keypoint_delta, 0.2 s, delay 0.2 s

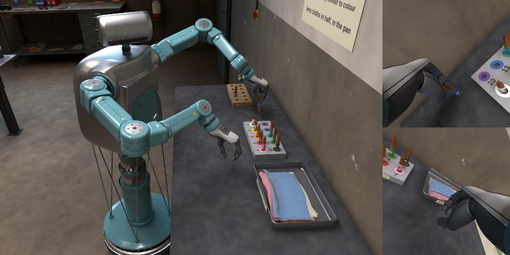R 133 724 959, 7 100 -3, 92 -7 -39, 20, tips 15 29 124, 21 64 125, 4 64 125. L 347 715 1437, 8 100 0, -100 8 5, 2, tips 15 -34 124, 16 -57 126, 7 -44 64. Base. Camera 846, -1 52 85, 100 3 0

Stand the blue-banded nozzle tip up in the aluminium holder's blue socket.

R500500500496500502504500498t500500500m500500500 L516500413503501500494501499t502484495i503516493m500500500 B500500500
